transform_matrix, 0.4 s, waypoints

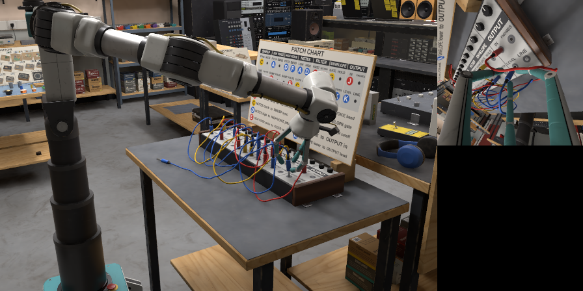R 633 -381 106, 2 47 -88, -90 -38 -22, 31, tips 0 -22 199, 19 11 199, -19 11 199. Base. Camera -19 -1448 607, 34 88 -34, 93 -37 -2
matrix: 0.436 -0.900 0.019 0.633 -0.796 -0.376 0.474 -0.381 -0.420 -0.221 -0.880 0.106; gripper: 0.031; thumb: 0.000 -0.022 0.199; index: 0.019 0.011 0.199; middle: -0.019 0.011 0.199
base: 0.000 0.000 0.000

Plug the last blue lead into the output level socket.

matrix: 0.431 -0.902 0.004 0.632 -0.899 -0.429 0.082 -0.375 -0.072 -0.039 -0.997 0.128; gripper: 0.032; thumb: 0.000 -0.021 0.199; index: 0.018 0.010 0.199
